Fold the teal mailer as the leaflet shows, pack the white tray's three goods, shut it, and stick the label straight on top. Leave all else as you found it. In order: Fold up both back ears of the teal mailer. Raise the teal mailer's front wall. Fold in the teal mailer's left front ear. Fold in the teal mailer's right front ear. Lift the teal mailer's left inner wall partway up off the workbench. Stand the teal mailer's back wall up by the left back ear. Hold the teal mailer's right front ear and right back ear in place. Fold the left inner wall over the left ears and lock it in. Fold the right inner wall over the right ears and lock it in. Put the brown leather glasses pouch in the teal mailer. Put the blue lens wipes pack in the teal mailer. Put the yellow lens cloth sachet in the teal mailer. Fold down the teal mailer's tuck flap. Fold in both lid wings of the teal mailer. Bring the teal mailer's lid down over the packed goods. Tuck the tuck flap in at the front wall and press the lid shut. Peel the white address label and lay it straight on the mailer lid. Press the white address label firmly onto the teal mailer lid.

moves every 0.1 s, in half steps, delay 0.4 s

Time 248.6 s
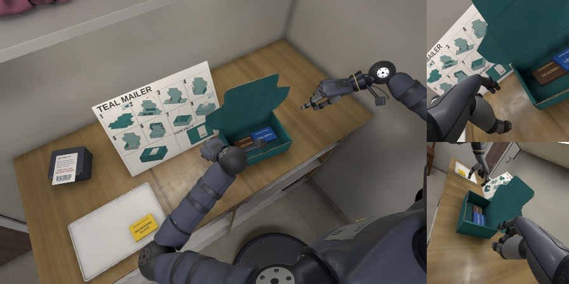C560 R595680387472596500404472501010t518548623i523600626m505547623r490541560l478540554e686651334 L501688336500600501547500412072t515497624i524410626m506410626r490460566l479461560e464667255

L419500434500496500500
L417500433500496500500
L417498435500496500500
L419498436500494500500
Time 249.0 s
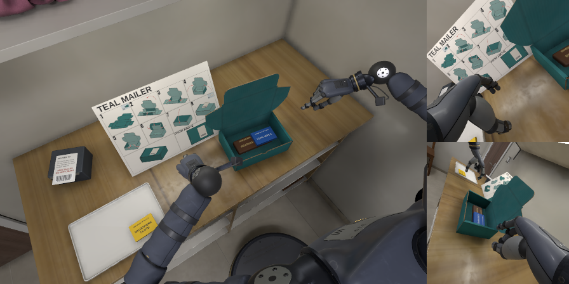C560 R595680387472596500404472501010t518548623i523600626m505547623r490541560l478540554e686651334 L484688322500600500550500413072t515497624i524410626m506410626r490460566l479461560e454655232

L421502438
L423508440500496500500
L429520444500496500500
L437534449500496500500
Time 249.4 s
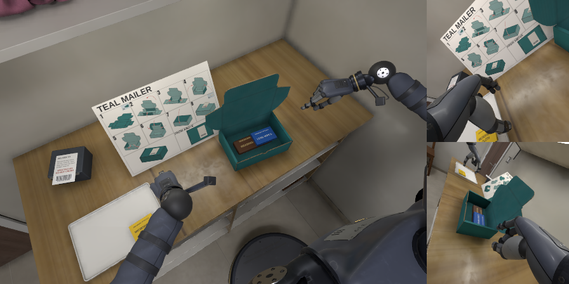C560 R595680387472596500404472501010t518548623i523600626m505547623r490541560l478540554e686651334 L466688308500600500552500415072t515497624i524410626m506410626r490460566l479461560e450628211

L442550455500496500500
L452558461
L473540477
hold
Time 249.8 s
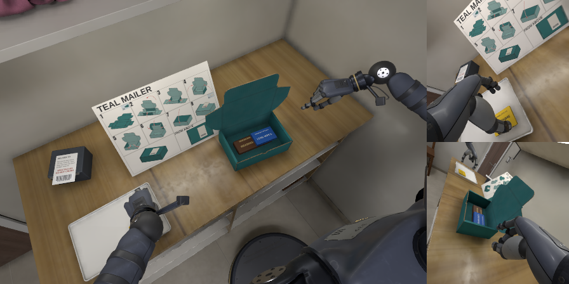C560 R595680387472596500404472501010t518548623i523600626m505547623r490541560l478540554e686651334 L450690295500600500555500417072t515497624i524410626m506410626r490460566l479461560e454600205

L500500500
hold
hold
hold
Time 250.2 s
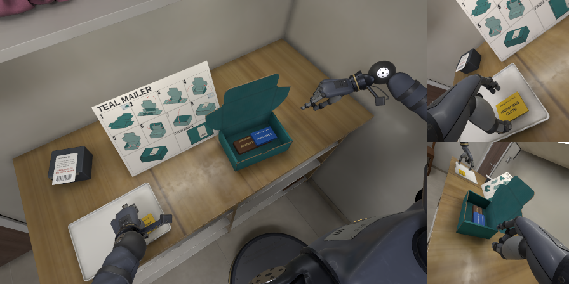C560 R595680387473596500404473501010t518548623i523600626m505547623r490541560l478540554e686651334 L440700286500600500557500418072t515497624i524410626m506410626r490460566l479461560e454600205

hold
hold
hold
hold
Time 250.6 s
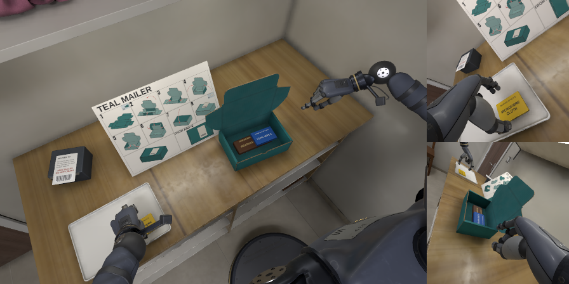C560 R595680387472596500404472501010t518548623i523600626m505547623r490541560l478540554e686651334 L440700286500600500557500418072t515497624i524410626m506410626r490460566l479461560e454600205

hold
L500500500
hold
hold
hold
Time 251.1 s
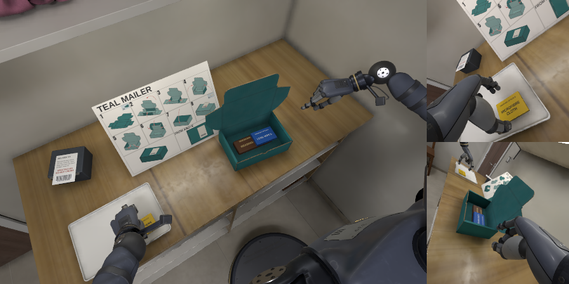C560 R595680387472596500404472501010t518548623i523600626m505547623r490541560l478540554e686651334 L440700286500600500557500418072t515497624i524410626m506410626r490460566l479461560e454600204

hold
L498522500500498500500
L496544500
L496546500
L498538500
L500534500
L500528500
L500516500
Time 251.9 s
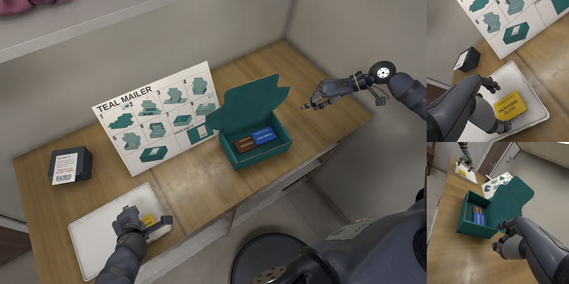C560 R595680387472596500404472501010t518548623i523600626m505547623r490541560l478540554e686651334 L439705286500600500557500418072t515497624i524410626m506410626r490460566l479461560e453605205

L500506500
hold
hold
hold
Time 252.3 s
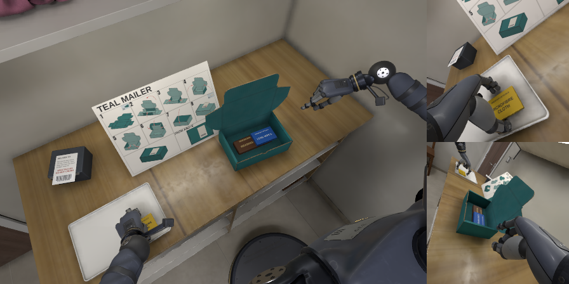C560 R595680387472596500404472501010t518548623i523600626m505547623r490541560l478540554e686651334 L439713287500600500557500418072t515497624i524410626m506410626r490460566l479461560e452611206

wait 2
Lt500495500i500504500m500505500
hold
Lt500495500m500505500
Lt500495500i500504500m500505500
Lt500496500i500504500m500505500
Lt500496500i500504500m500505500
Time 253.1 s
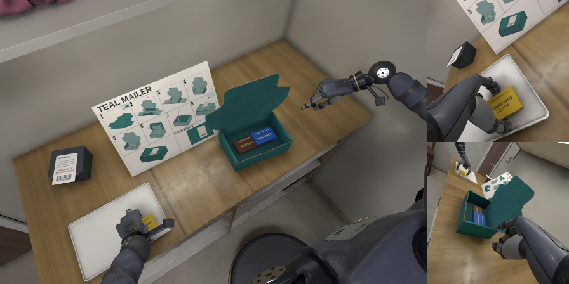C560 R595680387472596500404472501010t518548623i523600626m505547623r490541560l478540554e686651334 L439713287500600500557500418071t515496624i524411626m506410625r490460566l479461560e452612206

Lt500496500i500504500m500505500
Lt500501500i500505500m500501500
Li500505500
Lt500495500i500501500m500502500
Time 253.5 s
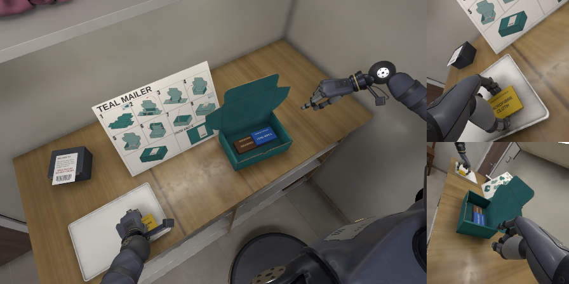C560 R595680387472596500404472501010t518548623i523600626m505547623r490541560l478540554e686651334 L439713287500600500557500418058t515490624i524416626m506417625r490460566l479461560e452612206

Lt500488499i500501499m500504499r500500497l500500498
Lt501484499i499503500m500506499l501500497
Li499506500r500500497
Li499508500m500508499r500500497l501499497
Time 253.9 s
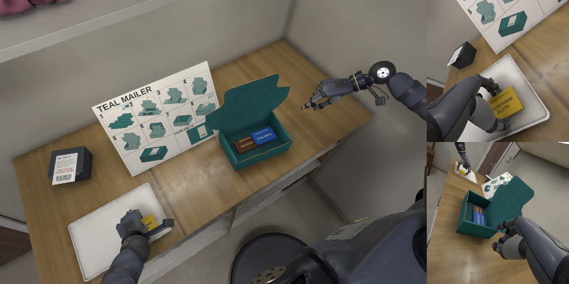C560 R595680387472596500404472501010t518548623i523600626m505547623r490541560l478540554e686651334 L439713287500600500557500418057t515491624i524420626m506419625r490460566l479461560e452612206

Lr500500497
Ll500500498
Lr500500497l500500498
hold
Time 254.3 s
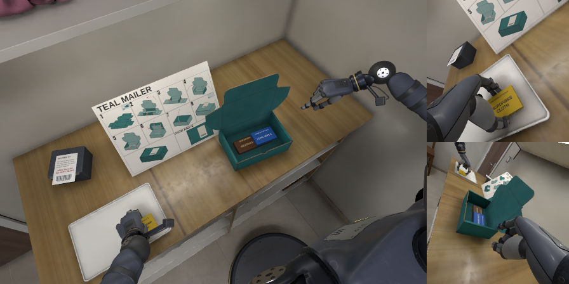C560 R595680387472596500404472501010t518548623i523600626m505547623r490541560l478540554e686651334 L439713287500600500557500418054t515487624i524419626m506419625r490460563l479461557e452612206

Lt500486498r500499497l500499498
hold
L500492500
L500456500r499499499l500499498
L500420500
L504406500
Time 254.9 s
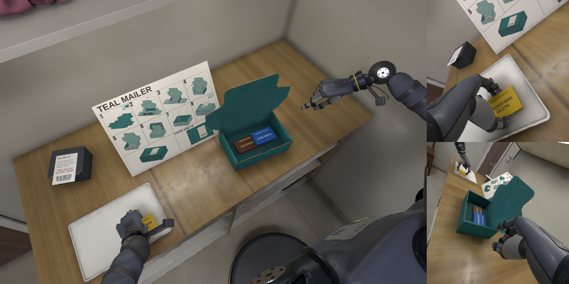C560 R595680387472596500404472501010t518548623i523600626m505547623r490541560l478540554e686651334 L439713287500600500557500418053t515488625i524420626m506420626r491460559l479460553e452612206

L510414507t501486499i500507499r500499499
L521432519500502500500
L536454532
L555476549500504500500
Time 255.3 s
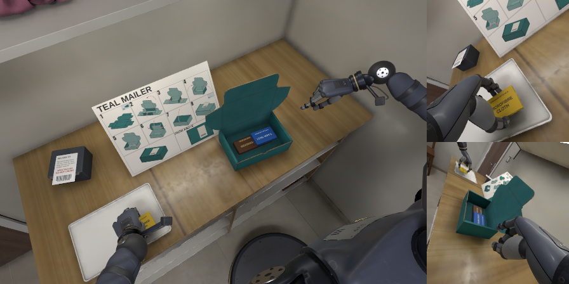C560 R594680387473596500404473501010t518548623i523600626m505547623r490541560l478540554e686651334 L439704287500600500557501418053t515488624i524420626m506420626r490459557l478459551e453604205

L569494564500506498500
L576504568500506500500
L578504568500504500500
L576504568500504500500
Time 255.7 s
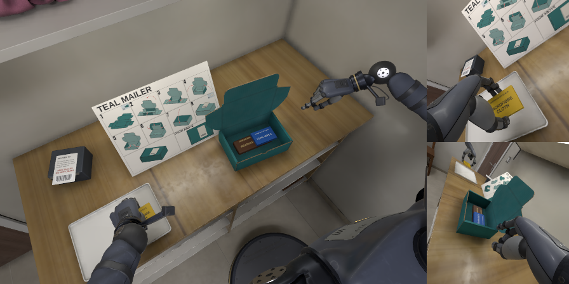C560 R595680387472596500404472501010t518548623i523600626m505547623r490541560l478540554e686651334 L444689290499600500557501418053t515488624i524420626m506420626r490458556l478459551e456594204

L576504568500506500500
L578504570500506500500e517650585
L580504570500504500500
L580504570500504500500
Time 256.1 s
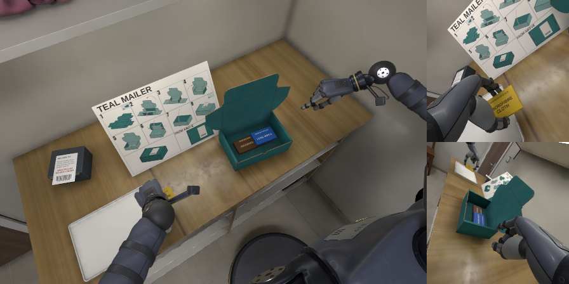C560 R595680387473596500404473501010t518548623i523600626m505547623r490541560l478540554e686651334 L460689305500600500553500415053t515488624i524420626m506420626r490458556l478459551e450619209

L580504568500506500500
L578504568500506500500
L578504568500506500500
L578504568500506500500
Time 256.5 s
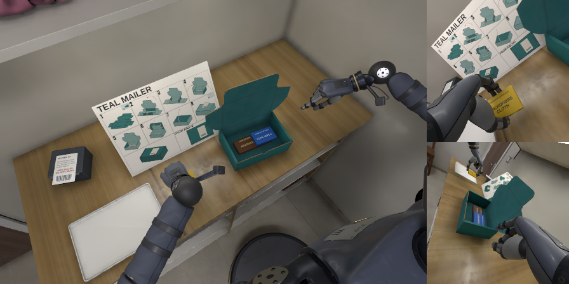C560 R595680387473596500404473501010t518548623i523600626m505547623r490541560l478540554e686651334 L476689320500600500550500414053t515488624i524420626m506420626r490458556l478459551e454652226

L578504568502504500500
L578504568502504500500e549518591
L578502568500506500500
L576502568500506500500
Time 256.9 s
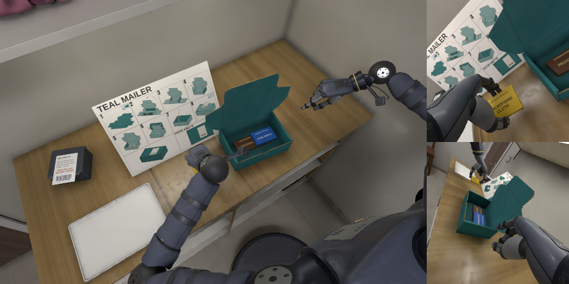C560 R595680387473596500404473501010t518548623i523600626m505547623r490541560l478540554e686651334 L494690335500600500547500411053t515488624i524420626m506420626r490458556l478459551e463667249

L578504568502506500500
L578504568
L571502560500504500500
L542500534
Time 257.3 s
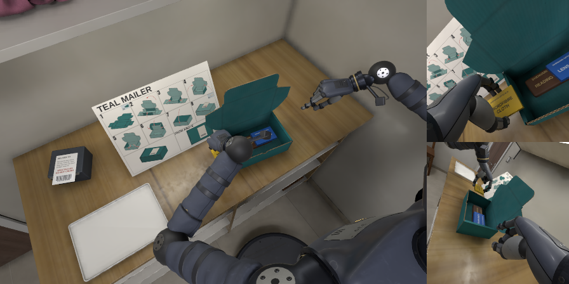C560 R595680387473596500404473501010t518548623i523600626m505547623r490541560l478540554e686651334 L511691350500600500543500410053t515488624i524420626m506420626r490458556l478459551e474672269

L511500511
L498500500502500498500
hold
Lt502486498i499506499r500499499
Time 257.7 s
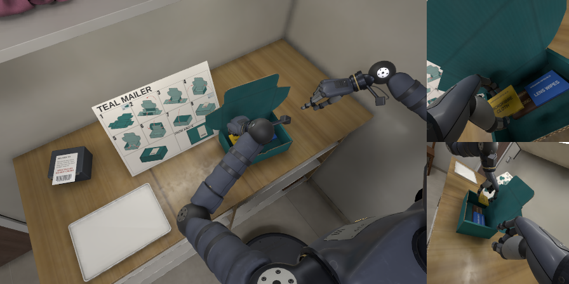C560 R595680387473596500404473501010t518548623i523600626m505547623r490541560l478540554e686651334 L527692364499600500540500408053t515488624i524420626m506420626r490458556l478459551e487672285

L500500500
hold
hold
hold
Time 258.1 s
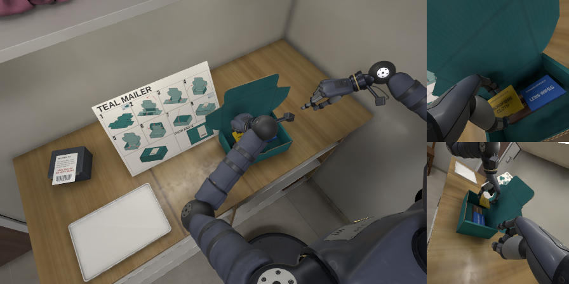C560 R595680387473596500404473501010t518548623i523600626m505547623r490541560l478540554e686651334 L529692366500600500539500408053t515488624i524420626m506420626r490458556l478459551e489672286

hold
hold
hold
hold
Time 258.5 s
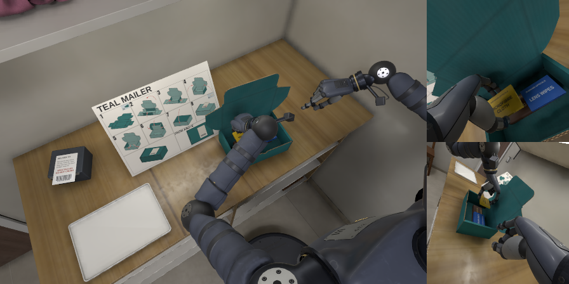C560 R595680387472596500404472501010t518548623i523600626m505547623r490541560l478540554e686651334 L529692366500600500539500408053t516488624i524420625m506420626r490457556l478459551e489672286

hold
hold
Lt500486499m500507498
hold
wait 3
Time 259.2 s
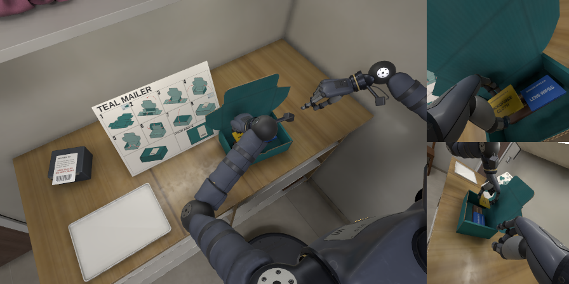C560 R595680387472596500404472501010t518548623i523600626m505547623r490541560l478540554e686651334 L529692366500600500540500408053t516488624i524420625m506420626r490457556l478459551e489672286

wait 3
L500526498
L500550496t499486499e499512482
L500560496e499516480
L500556500e501516482
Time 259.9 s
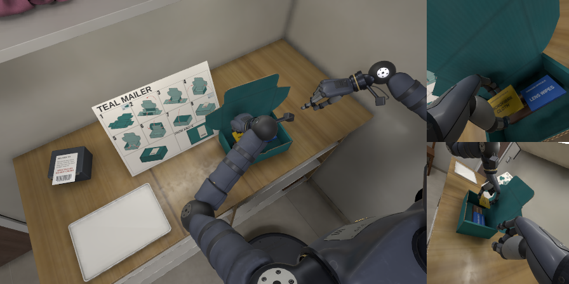C560 R595680387472596500404472501010t518548623i523600626m505547623r490541560l478540554e686651334 L529692366500600500540500408053t516488624i524420625m506420625r490457556l478459551e489672286

L500548500
L500532500
L500516498
hold
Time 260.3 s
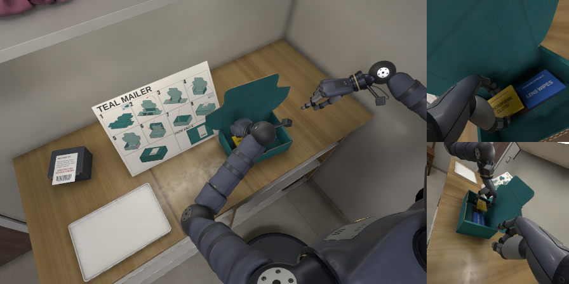C560 R595680387472596500404472501010t518548623i523600626m505547623r490541560l478540554e686651334 L529700365500600500539500408054t515488624i524420625m506420625r490457556l478459551e489675283

hold
hold
hold
hold
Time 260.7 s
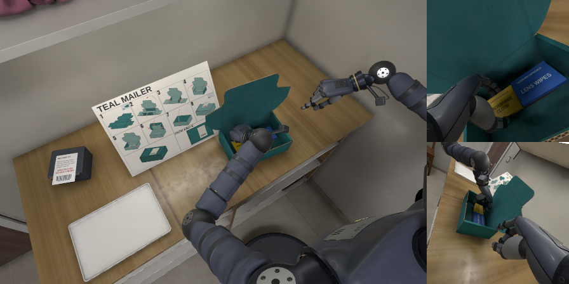C560 R595680387472596500404472501010t518548623i523600626m505547623r490541560l478540554e686651334 L529708365500600500540500408053t515488624i524420625m506420625r490457556l478459551e489677280

hold
hold
hold
hold
hold
hold
hold
hold
hold
hold
hold
hold
Lt501486499
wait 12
R498496500500502500500 Lt502486499
R486474499500514500500t498496501i500498501m501504502r500500501l501500501 Lt501493500i500503500m500503500
R472452497500528498500t498488501i501487502m501511502r500500502l500500502 L500498500t500501500i500499500m500499500
R466442494500536498500t497481502i501473501m501518502r500501504l500500503 Lt499502500i500498500m500498500
R464440494500536500500t497480502i500471499m500518502 L498490500t500503500i500497500m500497500
R464440494498536500500r500500502 L500460500t500503500i500496500m500496500
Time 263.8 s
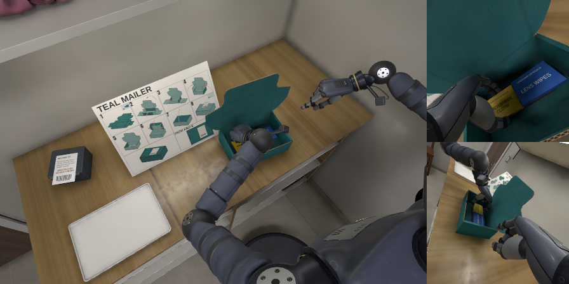C560 R594679387473596500404473503010t518548623i523600626m505547623r490541560l478540554e686651334 L529708365500600500540500408054t515488625i524420625m506420625r490457556l478459551e489677280

R466440496498536500500t500494500i499492498m500505500r500500502l500500501 L498428500t500507500i500492500m500492500r500502502l500501501
R466440496500536500500i500498499r500499501 L492412496i500493500r500501504l500501503
R466442496500536500500r500499501 L481414489500502500500i500495500m500495500r500503505l501502507
R464440496498536498500r500499501l501499501 L455432472502506502500r500501506e455474488
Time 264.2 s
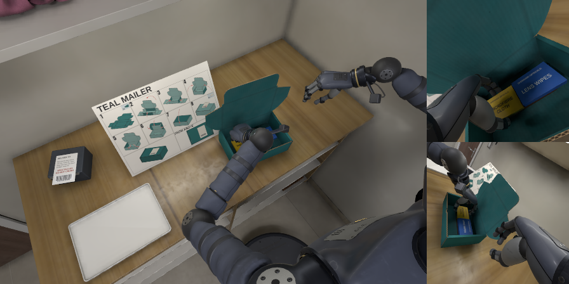C560 R587667386475596507407474527023t515530625i524572627m506564625r490542564l478540557e687647336 L529706365500600500540500408059t515491625i524417625m506417625r490457556l478459551e489677280

R462440496498538498500 L430454456504510502500l500500503e432478454
R460442494500538500500 L417464447504514500500r500500504l500500502
R464448494500534500500 L419470450504514500500l500500502
R478470497500520500500l500500501 L450482467r500500502
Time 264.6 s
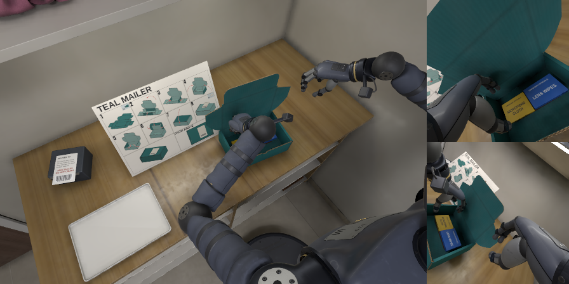C560 R580654386478597513418474551026t515527624i524567626m506567625r490541565l478540558e681645341 L526688364500600501538501408072t515497625i524410625m506410625r490459560l479460555e487672284

R494490500 L487494489r500500502
hold
hold
hold
